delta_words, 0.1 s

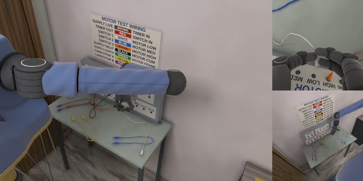R -53 1068 1168, 2 99 13, -96 -2 28, 0, tips 0 -13 159, 15 3 160, -15 14 161. Camera 1178, 2 61 79, 100 -3 0

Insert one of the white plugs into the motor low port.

R left 3 down 5 away 27 cw 15 tipright 1t500519486i500486491m500481490
